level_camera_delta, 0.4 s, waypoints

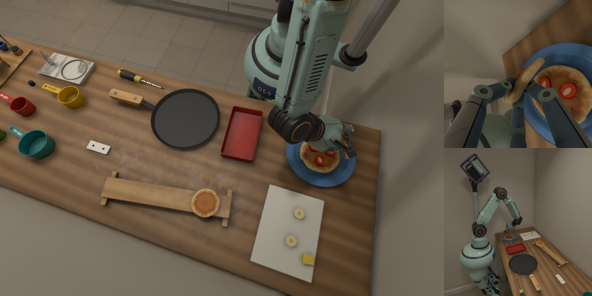R 319 606 288, 75 65 15, -64 76 -12, 1, tips 0 -11 149, 5 5 149, -7 4 149. Base. Camera 723, -3 92 40, 100 4 0

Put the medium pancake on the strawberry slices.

R497515499499499499499t500507497i494495496m505496497 B500500500
